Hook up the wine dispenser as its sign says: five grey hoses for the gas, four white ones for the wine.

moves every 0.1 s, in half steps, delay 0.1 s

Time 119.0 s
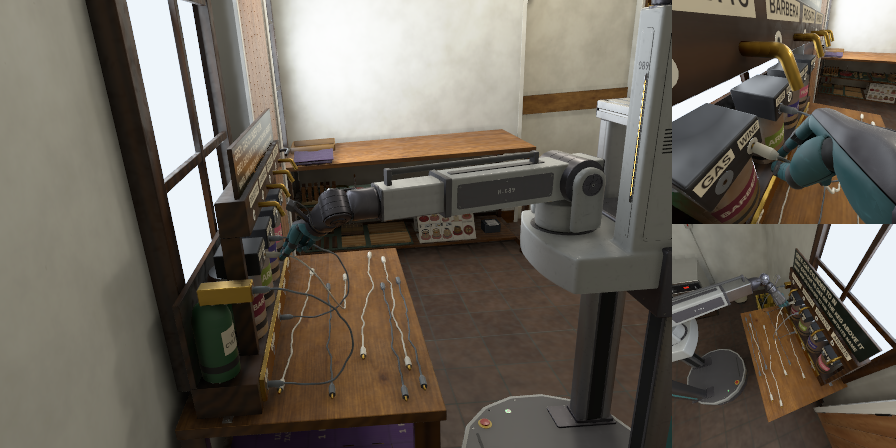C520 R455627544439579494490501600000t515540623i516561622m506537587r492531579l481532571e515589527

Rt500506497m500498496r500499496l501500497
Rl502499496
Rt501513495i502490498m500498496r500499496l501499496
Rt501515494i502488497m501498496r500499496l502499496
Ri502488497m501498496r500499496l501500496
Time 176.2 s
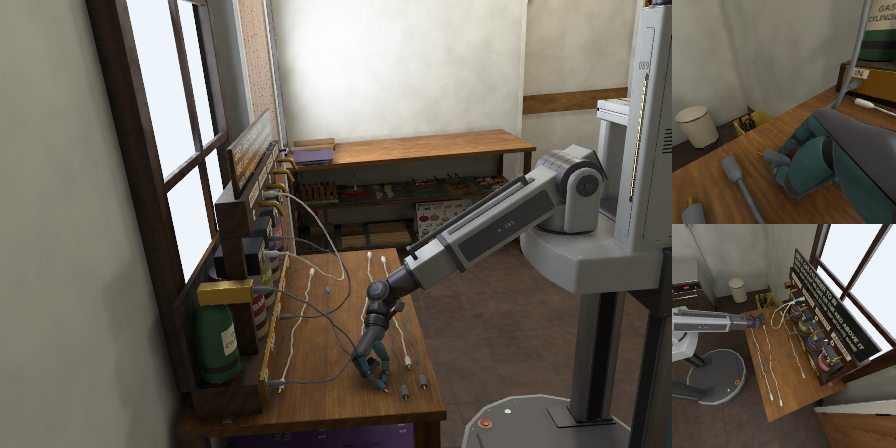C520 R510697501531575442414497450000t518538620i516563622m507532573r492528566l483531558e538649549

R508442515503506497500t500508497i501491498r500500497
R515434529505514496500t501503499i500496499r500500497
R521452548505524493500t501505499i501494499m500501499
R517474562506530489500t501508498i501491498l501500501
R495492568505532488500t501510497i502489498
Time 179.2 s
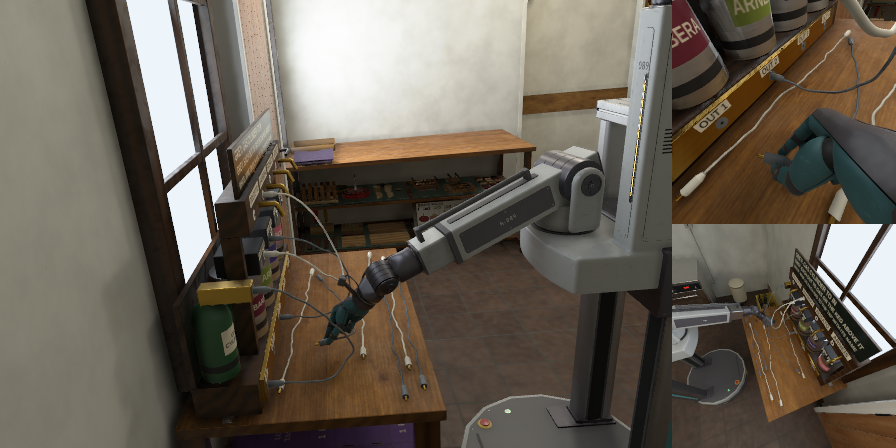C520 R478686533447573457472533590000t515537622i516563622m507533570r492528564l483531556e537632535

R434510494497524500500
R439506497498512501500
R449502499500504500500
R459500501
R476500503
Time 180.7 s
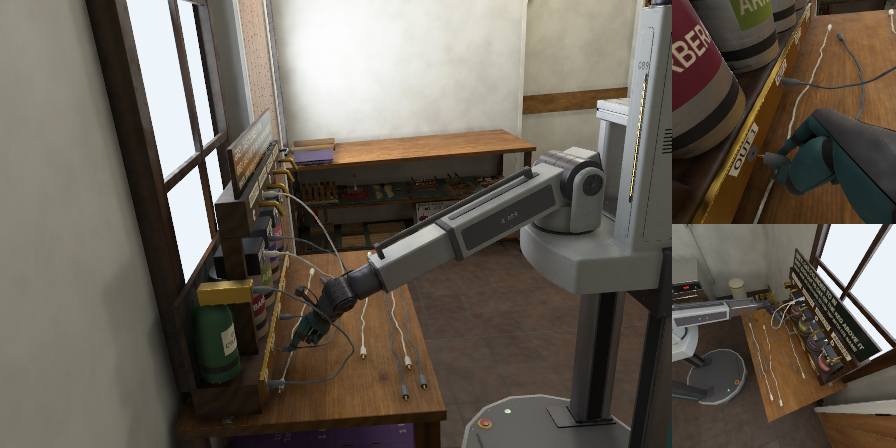C520 R455688531436572473499535594000t515537622i516563622m507533570r492528564l483531556e512636524

hold
Rt503510497i501494499
hold
R497500503
R494500502
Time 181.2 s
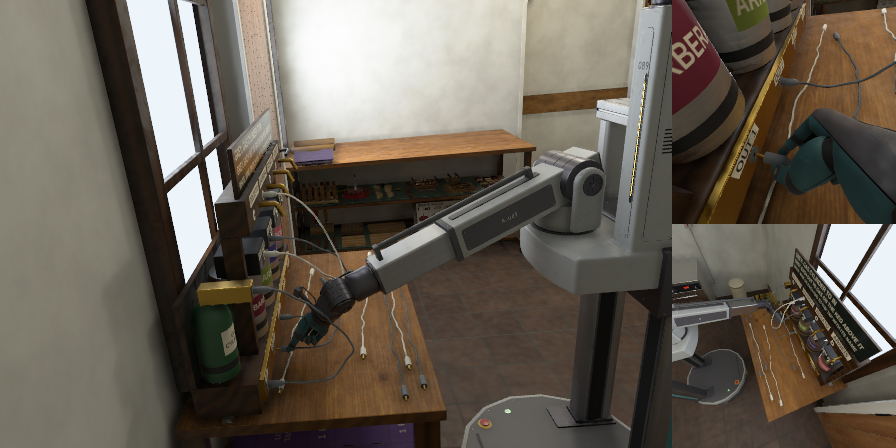C520 R454688531435572475502535594000t516537622i516563622m507533570r492528564l483531556e512636523

R489502502
R489502502
R490500501
hold
R496500501t503511495i501491498
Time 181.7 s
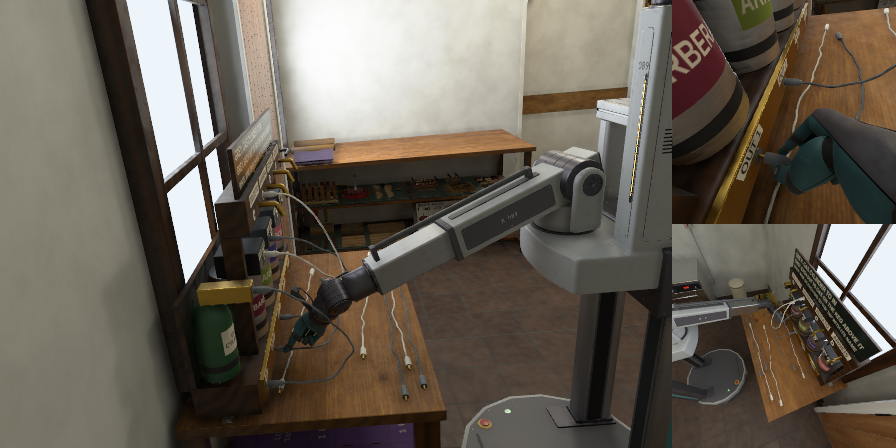C520 R452688531435572475502534594000t515537622i516563622m507533570r492528564l483531556e510636523

Rt503513494i501489497
Rt504515494i502487497
Rt504515494i502484496
Rt504515493i503483495
Rt505523488i504473491m500500501r500501499
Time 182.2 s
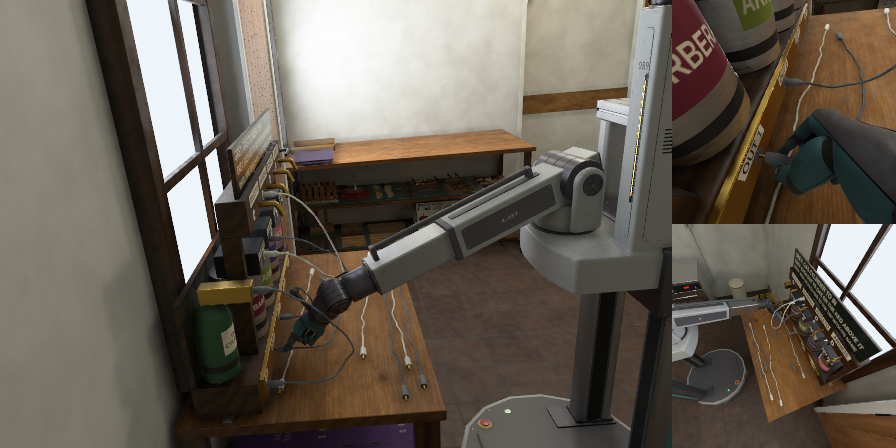C520 R452688531435572475502534594000t515539621i516564623m507533570r492528564l483531556e509636523

R497500500t506527485i506469489
Ri504469488m500499500
Ri502468487m500500499
R497500500t506527485i505470488
hold
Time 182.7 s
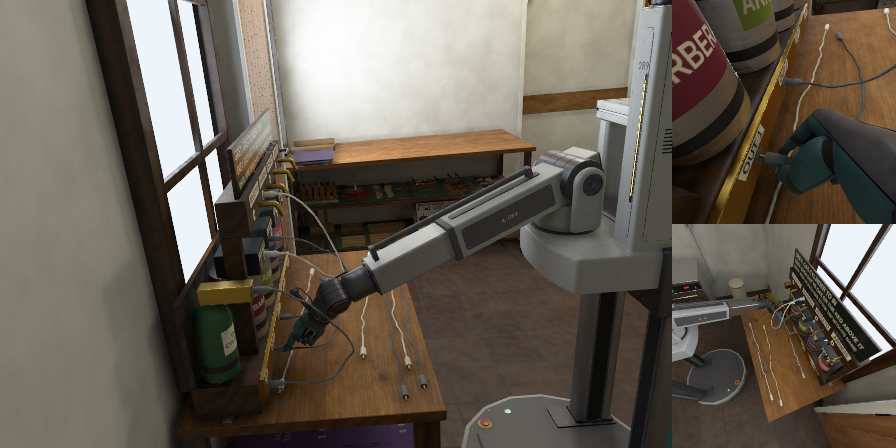C520 R452688531435572475502534594000t515539621i516563622m507532570r492529564l483531556e509636523

R494500500
R489500499
R485500498
R482500497
R485500498
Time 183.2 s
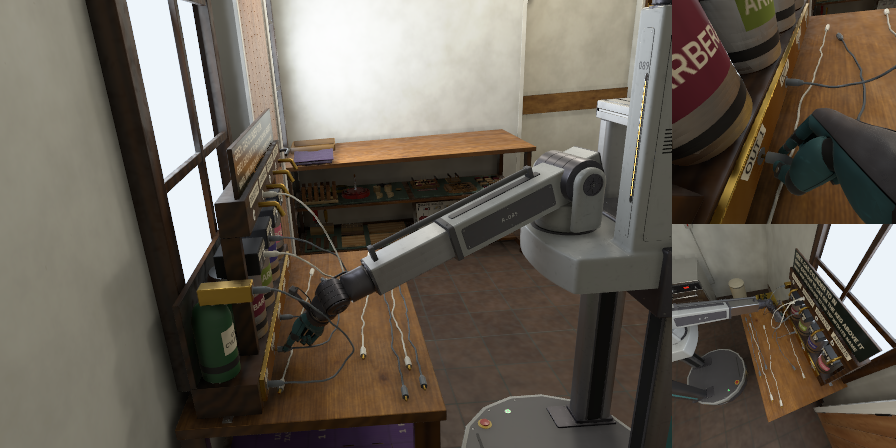C520 R451688531435572475502534594000t515540620i516564622m507533570r492529564l483531556e508636523

hold
R490502498
hold
hold
R494502500t505518491i504478493r500500499
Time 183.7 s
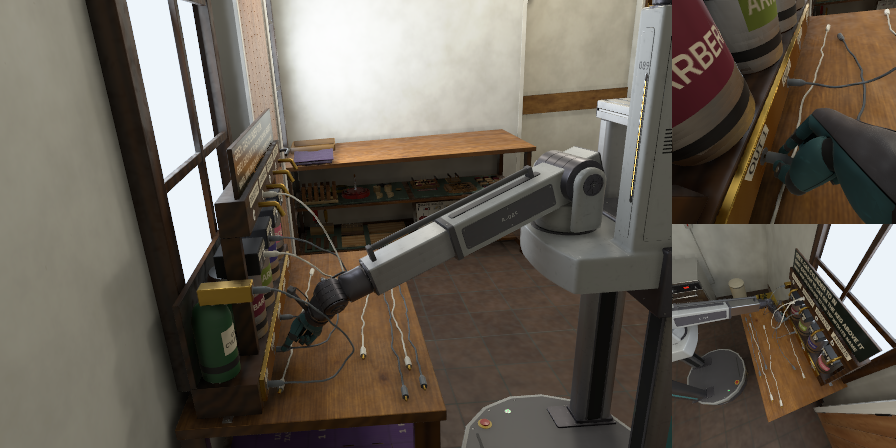C520 R450688531435572475502534594000t515541620i515564622m507533570r492529564l483531556e507636523

R496502501498502501500t502505498i501493499
R498500501498504501500t499500500i500501500r499500500l500500499
R498500501t499499500r499500500l500500499
R500502503t500499500i499500500r500500499l500500501
R503502503r501500500l500500501
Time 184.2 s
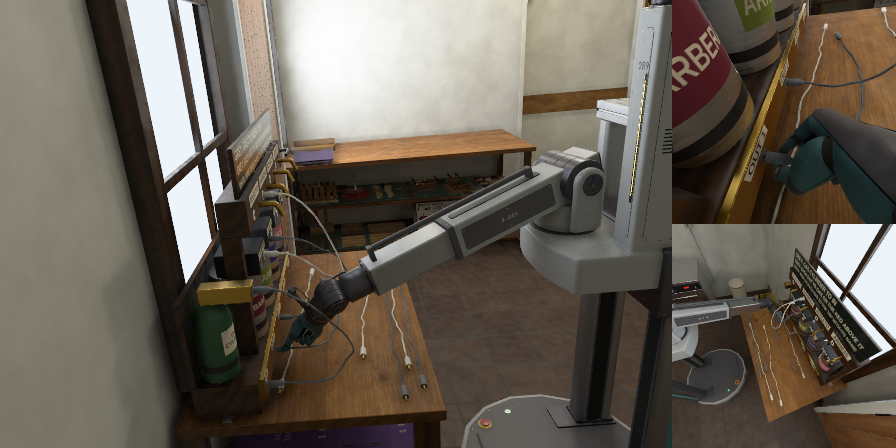C520 R450688531434571476504535594000t514539621i516567623m507533570r492529565l483531556e508636522

R510502502500494500500t501497500i500503500
R520504501500486500500t500491500i500506500m500500503r500500503l500500505
R523506502500482500500t500488501i500507500m500501510r499499506l500500505
R520508501500484500500t500491501i500504500m500501507r499501509l500501510
R511504501500490500500i500501500m499502510r499502507l500501505
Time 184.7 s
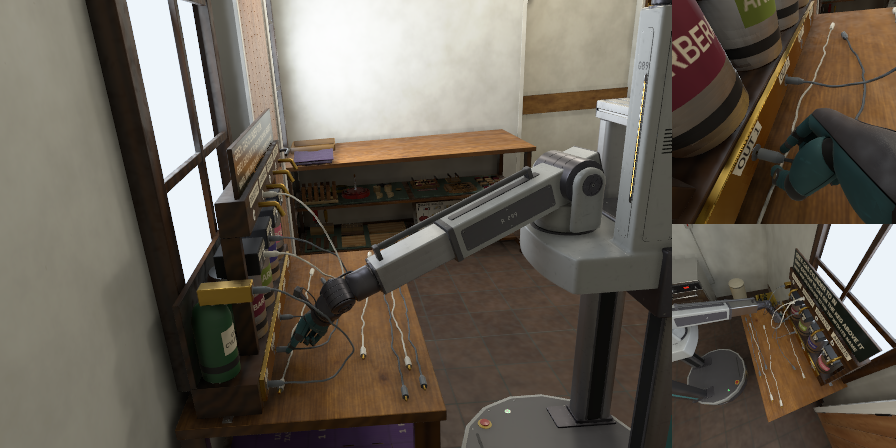C520 R454689531436571471496535594006t514531621i515572623m507533573r492529567l482531560e513637525

Ri500498500m499502507r500502505
Rm499502507r500501503l500501502
Ri500497500m500501503r500501503l500501506
Rt501501500i499500500m500501503r500501503
R500500503t501504500i500497500
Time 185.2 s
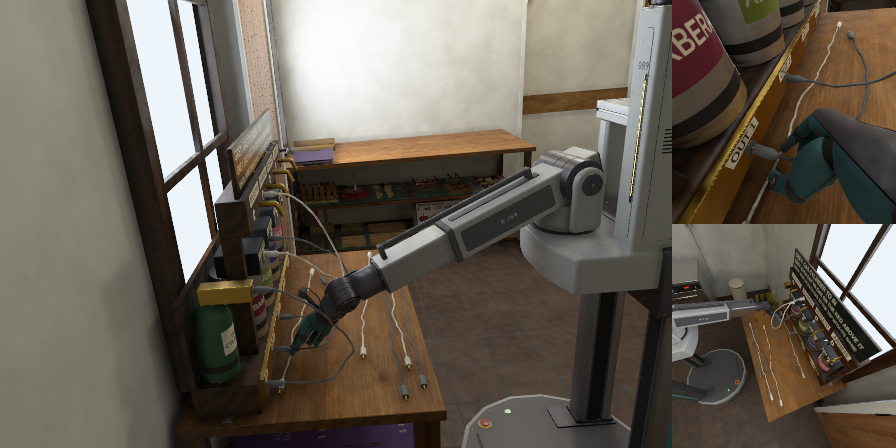C520 R456689531438571468491535593012t515527622i515571623m506535585r492531576l482532567e515637526

Ri500496500m500501502
hold
Rt499503501i500495500
Rt499503500i500495499
Rt500503500i501495499
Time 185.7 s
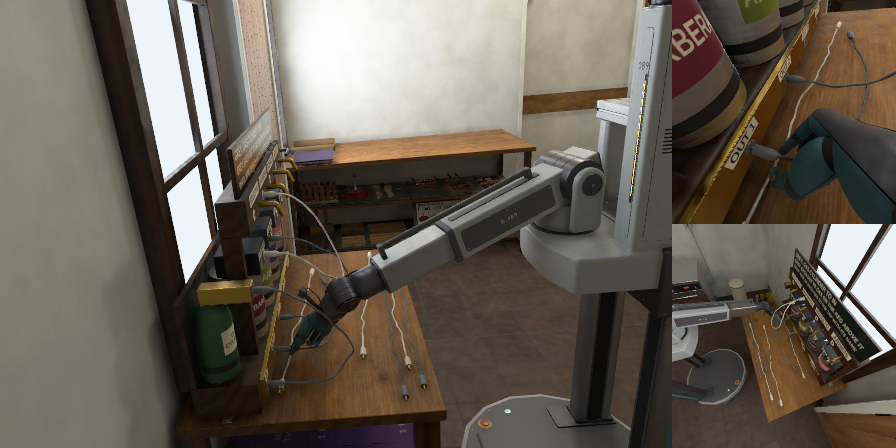C520 R456689531438571468491535593006t515531622i515567623m506536587r492532578l482532570e515637527

Rt500505500
Ri500501500
Rt500504500i499507501
Rt500504500i499507501
Rt500504500
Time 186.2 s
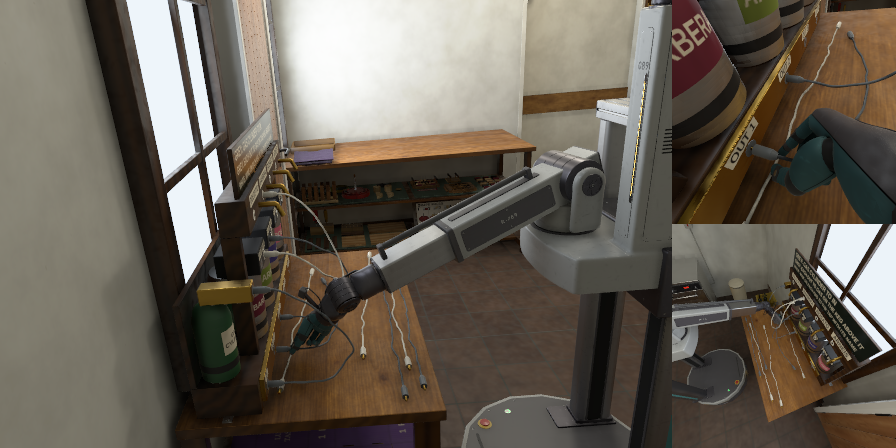C520 R456689531438571468491535593000t515536622i516564622m506536587r492532578l482532570e515637527

Rt500504500
Rt500504500i500501500
Rt500505500
Rt500501499i500499500
Rt500504498i500494500m500499497r500499497l500500499
Rt500502499i500499500m500499500r500500499l500500501
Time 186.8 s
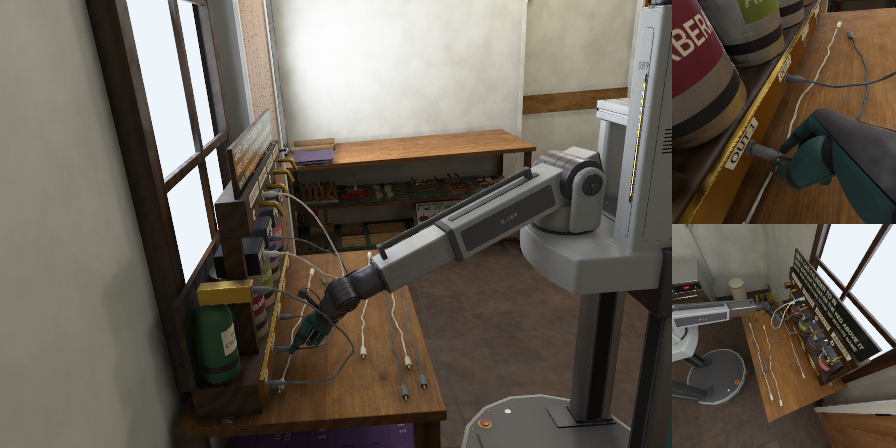C520 R456689531438571468491535593000t515540623i515569623m506537587r492532578l482532570e515637527

Rt499504500i500497500
Rt499503500i500496499
Ri501495499
hold
Ri500501500
Rt500506497m500499499
Rt501517492i501490498m500498496r500499496l501500497
Rt503526485i503479493l502499496
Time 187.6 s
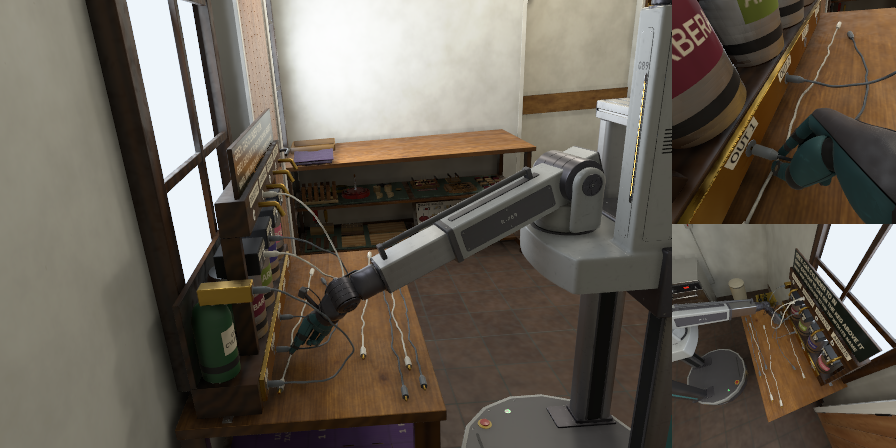C520 R456689531438571468491535593000t516541623i516563622m506537587r492532578l482532571e515637527

Rt503524487m500498496r500499496
Rt502522488i503483494m501498496r500499496l502499496
Rt501518491i502487496m501498496r500499496l501499496
Rt500512494i501493498m500498496r500499496l501499496
Rt500506498i500499500m500498496r500499496l501500497
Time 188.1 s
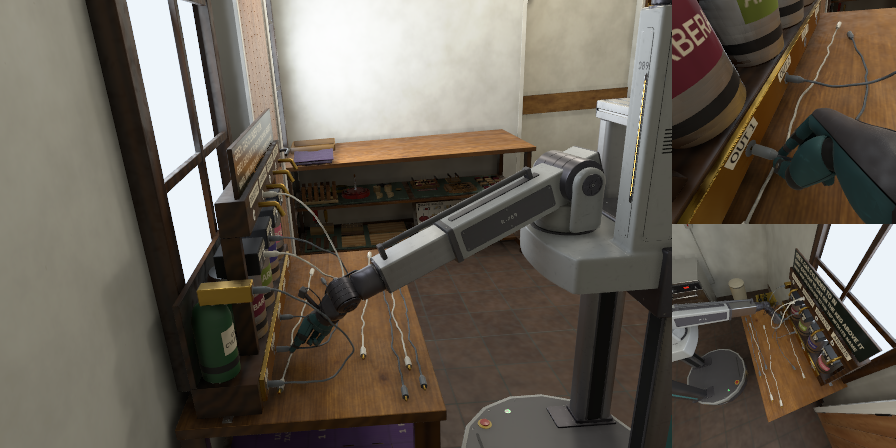C520 R456689531438571468492535593000t516545621i516560621m506537584r492530573l483530564e515637527

Rt500505498i500501500m500498496r500499496
Rt500506498i500499500m500498496l500501499
Rt500507497i501497499m500499496r499500497
R494500500t500508496i501495499m500499496r499500497l500501500
R490496498t500509496i501494499m501499496l501500499
R486496499t501510496i501493499m501499496r500500497
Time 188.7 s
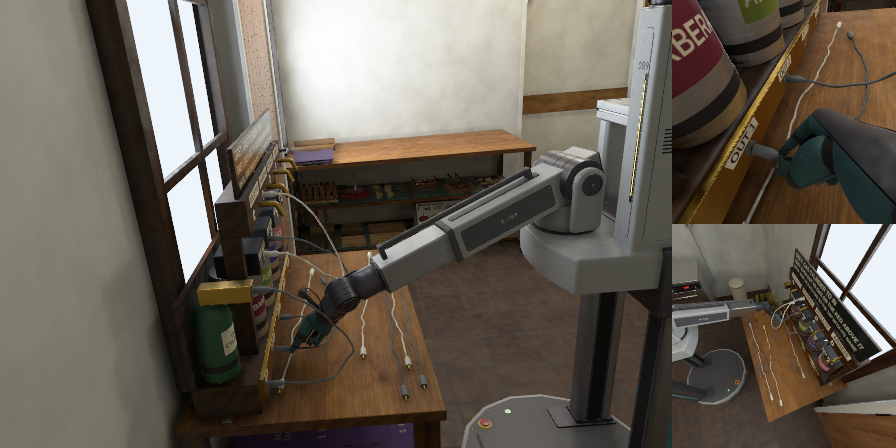C520 R456689531438571468492535593000t516545620i516563622m506536580r492529568l483531560e514637526

R480500499t502510496i502491498r500500497l501500500
R477500498t503511495i502488497
R477500498t503513494i502486496
R482500500t503514494i502485496m500498498r500500499
R486500499500498500500t505515493i503483496l501500502
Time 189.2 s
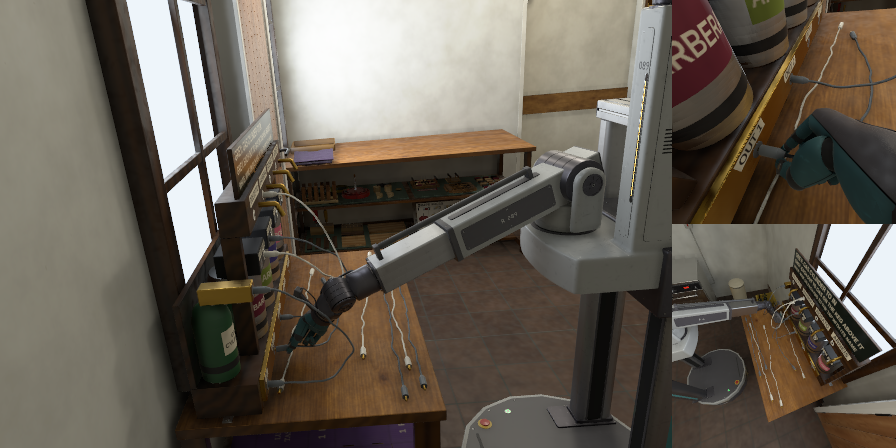C520 R453689530438572468492535593000t513546620i515565622m506537578r492529567l483531559e512637526

Rt505516492i503482495
Rt505517492i503481495l501500501
Rm501499499l500500501
R493500501500500500500t504509496i502487497m501499500r499500501l500500502
R495500504498502501500t503492501i500498500m500499504r499501507l500501505
R498502504498502501500t503480502i500506501m500500504r499501506l500502510
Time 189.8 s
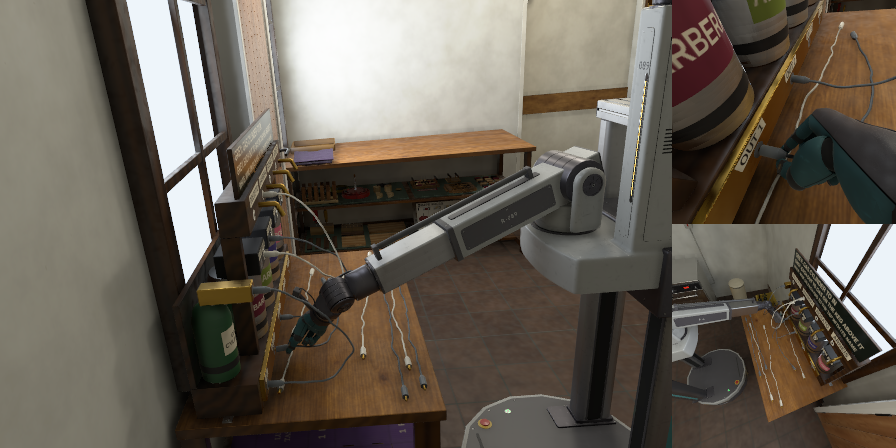C520 R453689530438572468492535594000t512546620i515564622m506537579r492529567l483530560e511637526

R500502503500502500500t503479502i500507501m500500507r500501504l500502509
R501502502500502500500t501483501i500507500r500501503
Rt500493500i500503500r500501503l500501502
R503500503t500499500r500501503l500501502
Rt500501500i500499500
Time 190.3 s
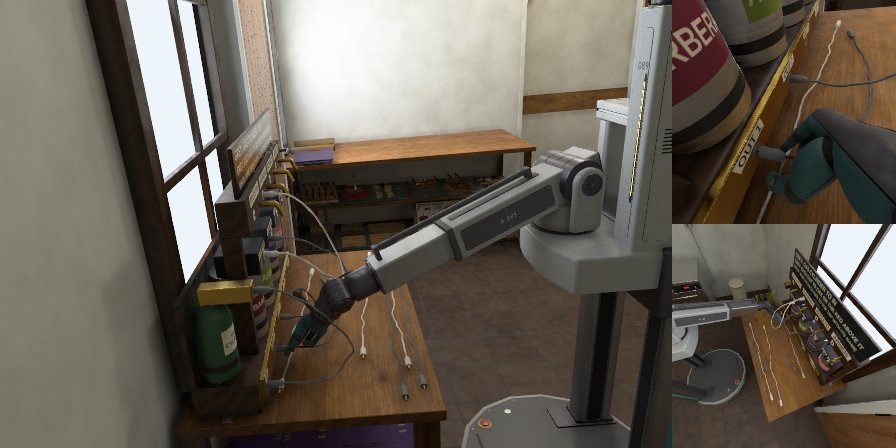C520 R453689531437571469494535593015t515523622i515571623m506536586r492531576l482532569e511637526

hold
R498500501
hold
hold
R504500502500498500500
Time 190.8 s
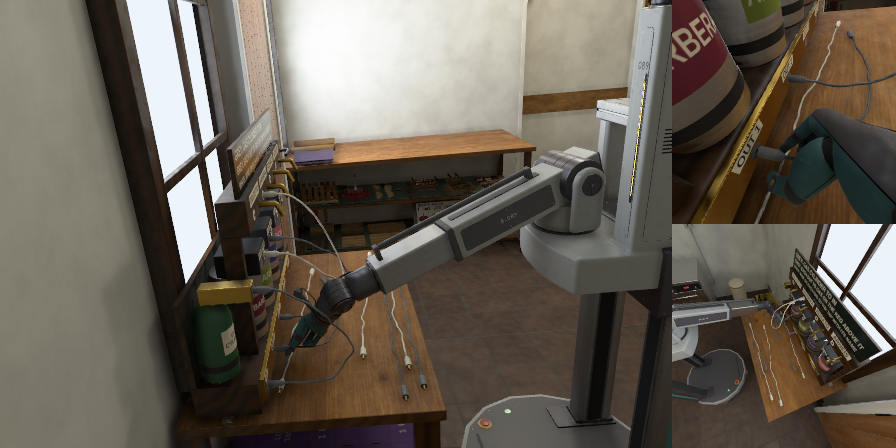C520 R453689531437572469494535593014t515524622i515570623m506536586r492532578l482533570e512637526

R508500501
R510500502500496500500
R510500502
hold
hold
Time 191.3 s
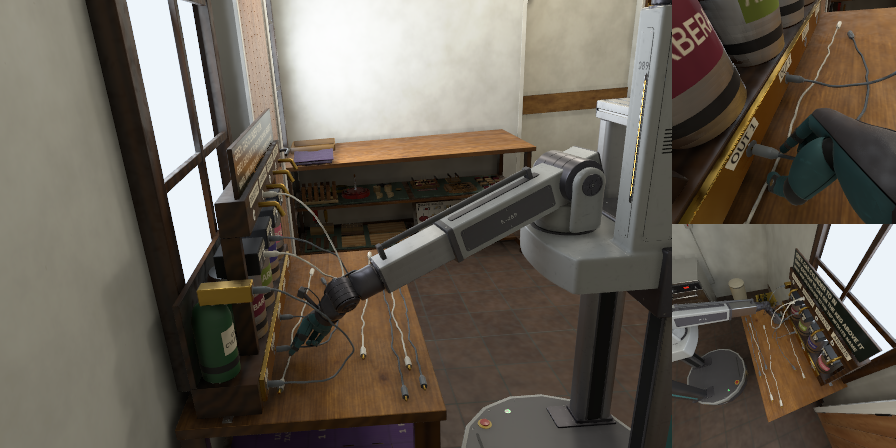C520 R456689531438572468492535593014t515524622i515570623m506536586r492532578l482533570e514637527

hold
R500496503
R500494503t500501500i500495499
Rt499505500i500492499
Ri500494499
Rt500504500i500499500
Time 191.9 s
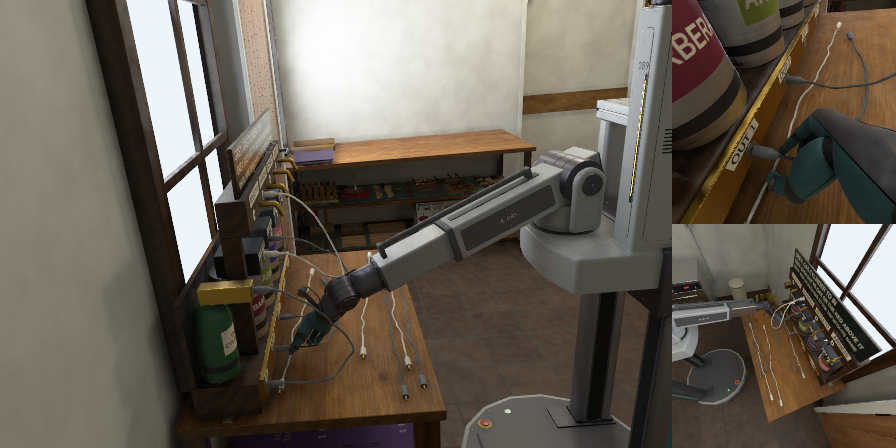C520 R456689531438572468492535593011t515525622i515566623m506536586r492532578l482533570e514636527

Rt500504500i500500501
Rt500504500
Rt500504500i500499500
Rt500505500i500496499
Rt500504500i500495499
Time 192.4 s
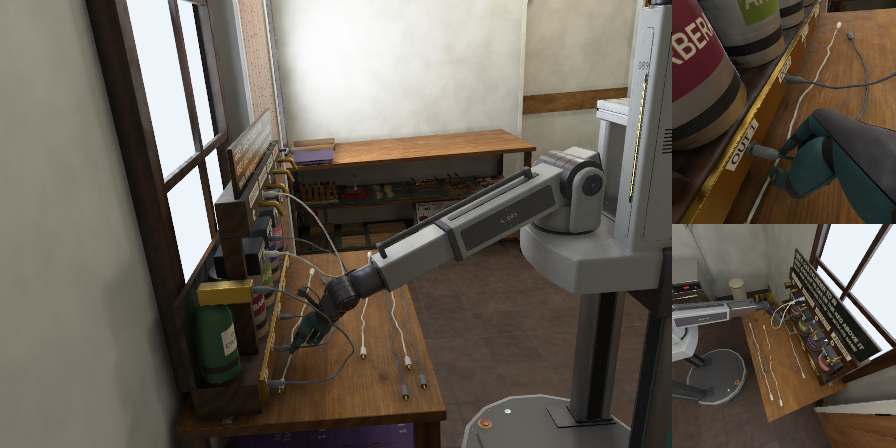C520 R456689531438572468492535593003t515532622i515564623m506536586r492532578l482533570e514636527

Rt500504500i500502500
Rt500504500i499506501
Rt500504500
Rt500504500i500504501
Rt500504500i500502500
